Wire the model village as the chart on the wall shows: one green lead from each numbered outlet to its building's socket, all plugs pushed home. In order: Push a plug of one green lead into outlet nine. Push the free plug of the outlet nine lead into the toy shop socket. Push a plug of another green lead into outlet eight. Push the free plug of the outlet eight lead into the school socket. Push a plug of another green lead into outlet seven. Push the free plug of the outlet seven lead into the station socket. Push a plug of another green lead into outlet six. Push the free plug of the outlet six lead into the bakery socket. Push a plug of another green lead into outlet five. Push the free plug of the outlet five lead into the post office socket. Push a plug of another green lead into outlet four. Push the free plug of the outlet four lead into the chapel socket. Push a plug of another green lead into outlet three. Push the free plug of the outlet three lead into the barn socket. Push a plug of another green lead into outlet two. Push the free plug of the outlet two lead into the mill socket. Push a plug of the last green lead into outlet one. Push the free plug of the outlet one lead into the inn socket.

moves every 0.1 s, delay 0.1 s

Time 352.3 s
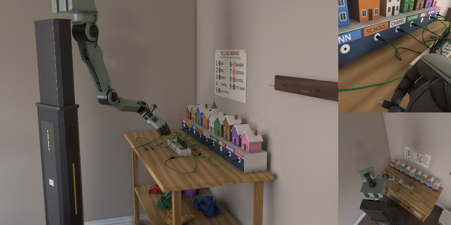C510 R492644870538588527559500419000t523542628i525565631m508554575r487552567e406569808

Re500505500
Re499508499
R500499500e499510498
Re499511498
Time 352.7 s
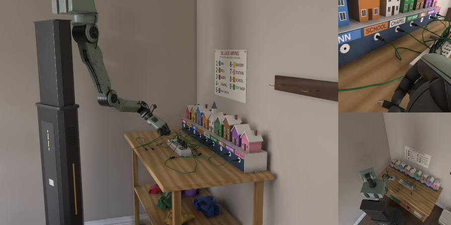C510 R492644870538588527558500419000t523542628i525565631m508554575r487552567e405572808

Re499513498
Re498514498
Re498515498
Re498517498
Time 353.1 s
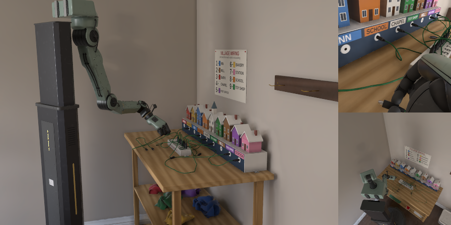C510 R492644871538588527558500419000t523542628i525565631m508554575r487552567e405578806

Re498518498
Re499519498
Re499520499
Re499521499
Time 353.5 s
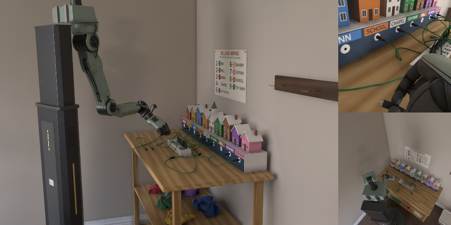C510 R492644870538588527558500419000t523542628i525565631m508554575r487552567e404586805

Re500521499
Re500520500
Re500519501
Re500519501
